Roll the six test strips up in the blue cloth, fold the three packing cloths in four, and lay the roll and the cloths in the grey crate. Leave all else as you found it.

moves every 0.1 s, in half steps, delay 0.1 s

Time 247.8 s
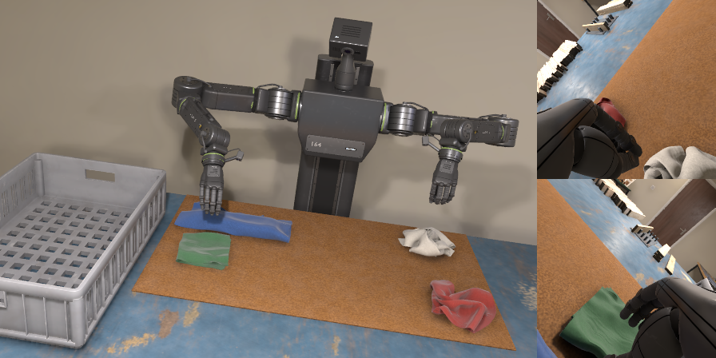C524 R481675586501599486513486402040t512513605i518566605m503566605r489566602l477568592e442624681 L632657599503600508533491594000t511463604i519458605m503458605r489458602l477456592e694623667

L508504503500502500500t501497499m500501500
L514512505500506500500t500505501i500495501m500494501r499492502l498493502
L523522509502512501500t500521502i501481502m499480502r499479502l499484503
L531530512503518500500t500530500i500471500m499472500r499471500l500476501
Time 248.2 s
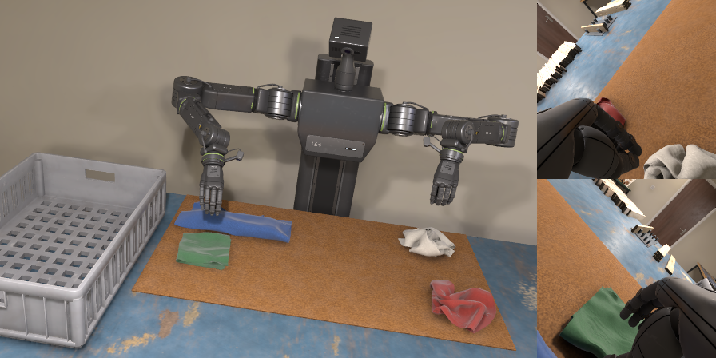C524 R480675586502599486513486402040t512513605i518566605m503566605r489566602l477568592e442624681 L633658599503600508535491593000t511465604i519455606m503455606r489453603l476452593e695623668

L538538515503520500500t500526499i500479499m501479499r501478499l500480499
L542542517501522498500i499485498m502486498l500486497
L543544518501524498500t501506500i498494499r501495499l501492498
L543544518502526497500
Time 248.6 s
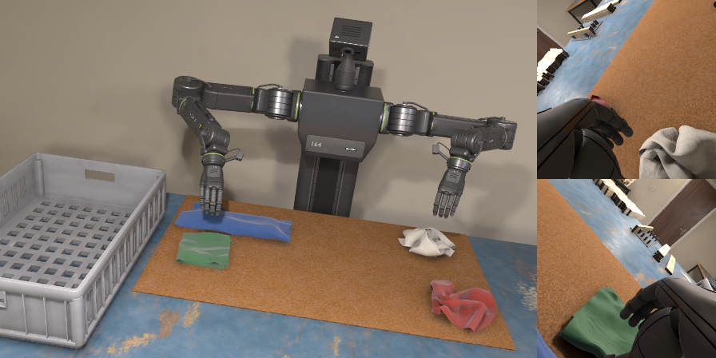C524 R481675586502599486513486402040t512513605i518566605m503566605r489566602l477568592e442624681 L640664602504599509546490588052t511494604i519429606m503429605r489428603l476429593e697627674

L544542517504524498500m500499500
L543540516504522498500
L537536514503520500500
L532534513501518498500
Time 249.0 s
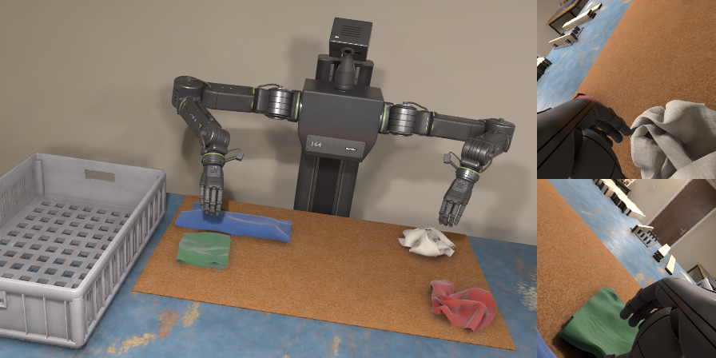C524 R481675586501599486513486402040t512513605i518566605m503566605r489566602l477568592e442624681 L647672604507599510558488580055t512495605i517427605m504427605r489426602l477425592e698630680

L526528511501516498500
L523522509501512498500
L517516507501510498500
L513512506
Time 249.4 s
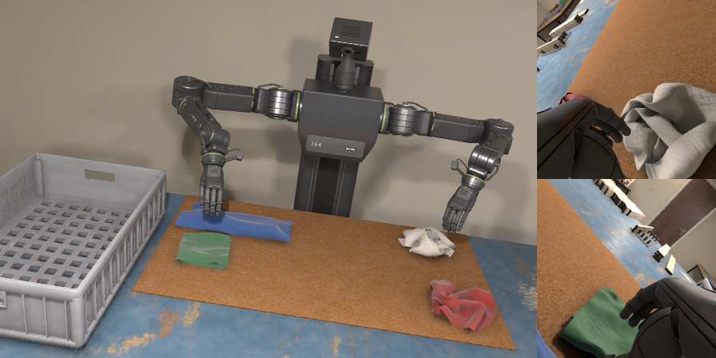C524 R481675586501599486513486402040t512513605i518566605m503566605r489566602l477568592e442624681 L652677606508599510565487575055t512495605i517427605m504427605r489426602l477425592e698631683

L507506505500504500500
hold
hold
hold
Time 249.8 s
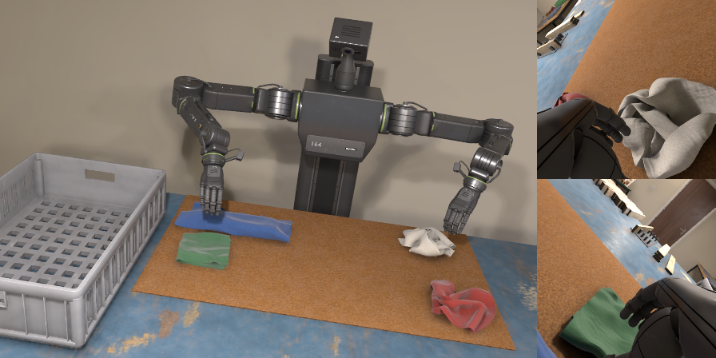C524 R481675586501599486513486402040t512513605i518566605m503566605r489566602l477568592e442624681 L653678606509599510567487573055t512495605i517427605m504427605r489426602l477425592e698631684

L502506504499508502500t500498500i500503500m500503500r500503500l500502500
L505512503497516505500t500492500i500505500m500505500r500508500l500504500
L508520506494526508500t500491500m500505500r500505500l500504500
L511524505491532509500t500496500i500505500m500505500r500505500l500504500
L511530505490536510500t500497500i500505500m500505500r500504500l500504500
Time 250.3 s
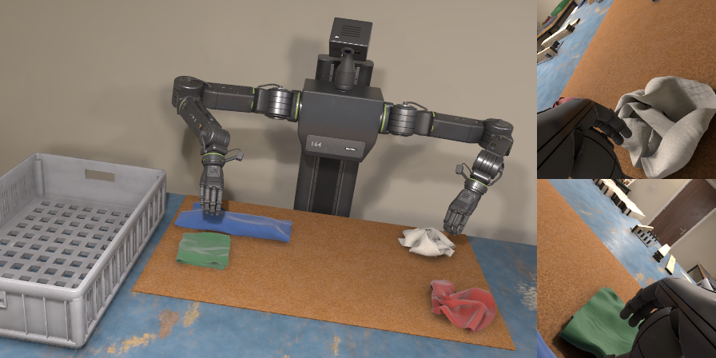C524 R481675586501599486513486402040t512513605i518566605m503566605r489566602l477568592e442624681 L654680606507599508573489568045t512489605i517431605m504431605r489432602l477429592e698632685

L511534505490538510500i500502500m500501500l500504500
L508540506493534510500t501490499i500504500m500502500
L508546506494530508500t500499500i500501500m499500500
L505548503495520507500t500492498i500506499m500504499
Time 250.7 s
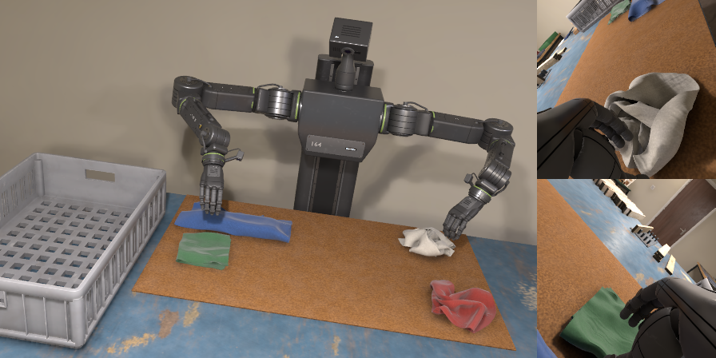C524 R481675586501599486513486402040t512513605i518566605m503566605r489566602l477568592e442624681 L656686607502600502586497551037t513485605i517435605m504435605r489436602l477434592e698632686

L503546502t500503500i501500500m500501500
L500538503t500503500i500499500
L500528503
Li500499500
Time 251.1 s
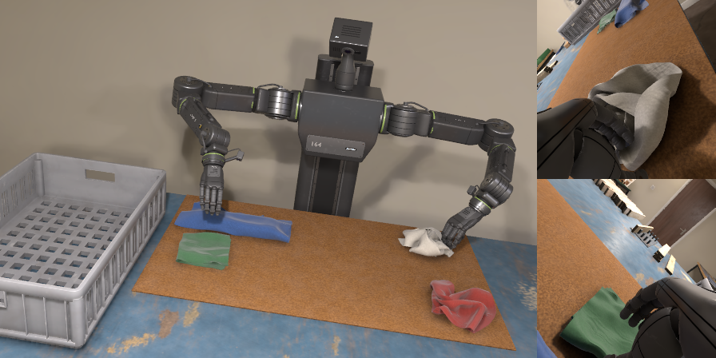C524 R481675586501599486513486402040t512513605i518566605m503566605r489566602l477568592e442624681 L656694607499600500590501543033t513483604i518438605m503437605r489436602l477434592e698632684

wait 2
Li500499500
hold
Lt500498500i500501500m500502500r500503500l500502500
Lt500495500i500504500m500504500r500505500l500504500
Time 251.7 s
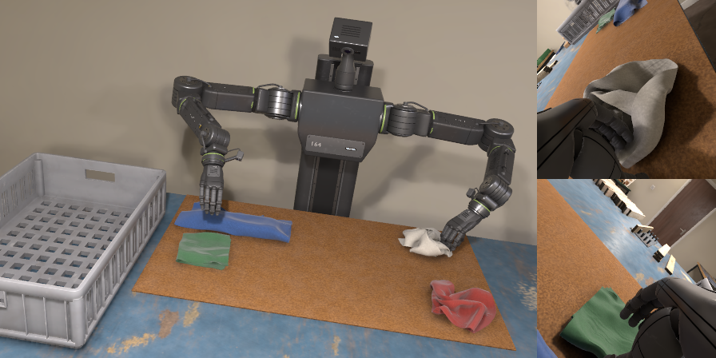C524 R480675586501599486513486402040t512513605i518566605m503566605r489566602l477568592e442624681 L656695607499600500590501543035t513485604i518437605m503437605r489436602l477434592e698632683

L499504502r500505500
Lt500496500m500504500r500505500l500504500
Lt500497500i500504500m500504500r500506500l500504500
Lt500497500m500504500r500506500l500504500
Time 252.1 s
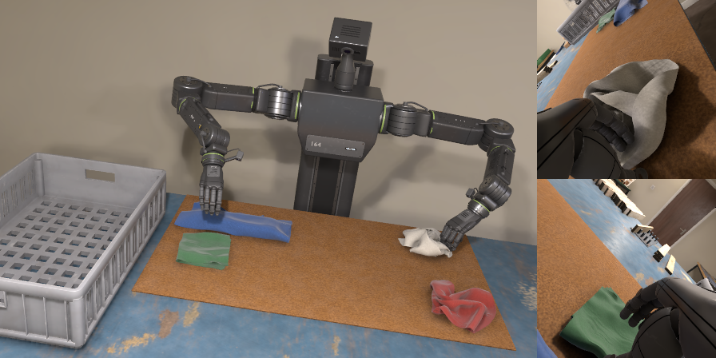C524 R480675586502599486513486402040t512513605i518566605m503566605r489566602l477568592e442624681 L656695607499600499590501543027t513480604i518440605m503440605r489442602l477439592e698632683

L503504502t500497500i500504500m500504500r500506500l500505500
Lt500496500m500504500r500506500l500505500
Lt500496500i500504500m500504500r500506500l500506500
Lt500496500i500504500m500504500r500506500l500506500
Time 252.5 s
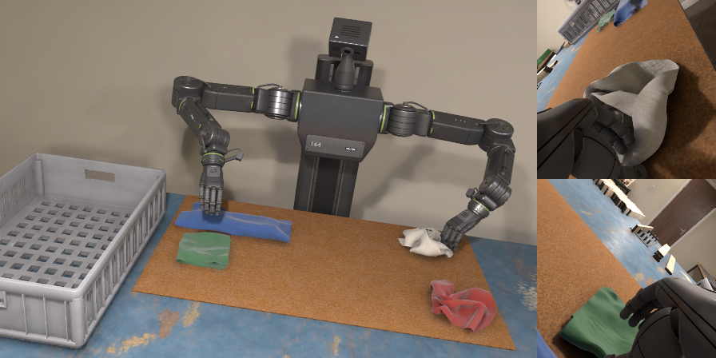C524 R480675586502599486513486402040t512513605i518566605m503566605r489566602l477568592e442624681 L656695607499600499590501543021t513476604i518441605m503444605r489450602l477445592e698632683

Lt500496500i500504500m500505500r500506500l500506500
Lt500496500i500505500m500505500r500506500l500506500
Lt500496500i500505500m500505500r500506500l500506500
Lt500496500i500505500m500505500r500506499l500506500
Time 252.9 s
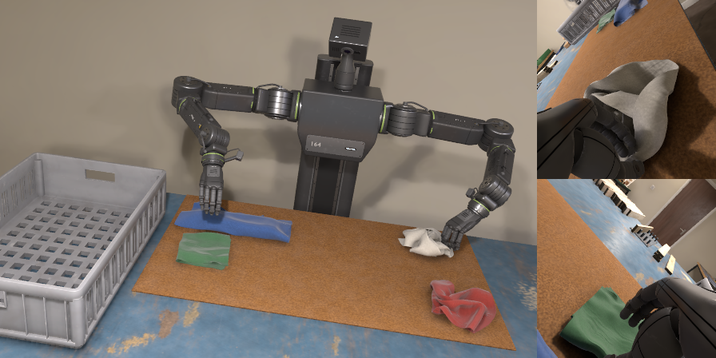C524 R480675586502599486513486402040t512513605i518566605m503566605r489566602l477568592e442624681 L656695607499600499590501543013t513471604i517444605m504448605r489457603l476453592e698632683

Lt500496500i500506500m500505500l500506500
Lt500495500i500506500m500506500l501505499
Lt500495500i500507500m500506500
Lt500494500i500502499m500502499
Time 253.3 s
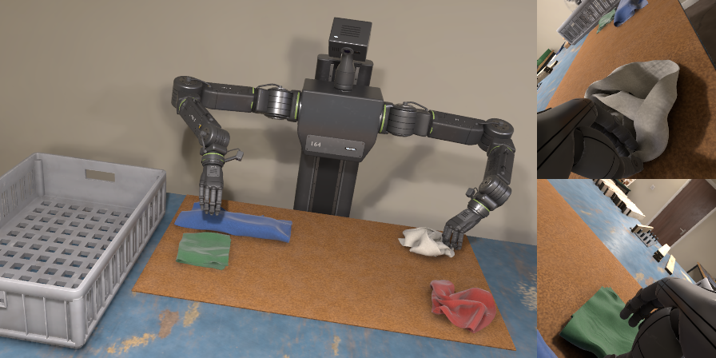C524 R480675586502599486513486402040t512513605i518566605m503566605r489566602l477568592e442624681 L656695607499600499590501543006t513468605i517448606m503451606r489462602l477460592e698632683

Lt500493499
Lt500492499
Lt500493497i500507499m500505499r500497500l500497500
Lt501489495i500510498m500506498
